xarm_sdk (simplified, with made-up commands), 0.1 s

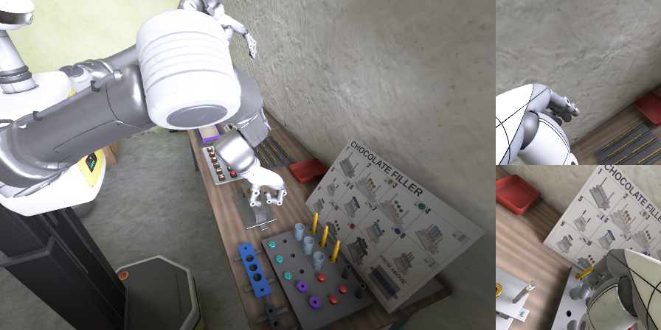R 576 -219 156, -11 -8 -99, 98 -16 -10, 18, tips 16 26 122, 17 75 124, 7 47 80, -11 44 71. L 656 250 472, 0 0 -100, -100 0 0, 104, tips 9 10 133, 25 -112 135, 6 -113 135, -11 -113 131. Base. Camera 371 -698 697, 24 76 -60, 94 -33 -4
right.set_servo_cartesian([575.7, -219.4, 155.9, -174.3, 5.3, 81.5])
right.set_gripper_position(148)
right.move_thumb(15.7, 26.5, 122.1)
right.move_index(17.5, 74.7, 123.5)
right.move_middle(7.1, 46.8, 80.4)
right.move_ring(-11.0, 43.7, 71.1)
left.set_servo_cartesian([656.0, 250.2, 472.2, 179.9, 0.0, -90.0])
left.set_gripper_position(850)
left.move_thumb(8.8, 9.9, 133.1)
left.move_index(24.9, -112.5, 134.8)
left.move_middle(6.5, -112.5, 135.3)
left.move_ring(-11.4, -113.3, 131.3)
base.move(0.0, 0.0, 0.0)

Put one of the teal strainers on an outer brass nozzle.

right.set_servo_cartesian([575.5, -271.9, 138.1, -171.7, 7.0, 82.8])
right.move_thumb(16.0, 26.4, 122.1)
right.move_index(17.3, 74.0, 123.4)
right.move_middle(7.1, 46.9, 80.5)
right.move_ring(-11.0, 43.8, 70.9)
left.set_servo_cartesian([656.1, 250.3, 472.3, 179.8, 0.0, -90.0])
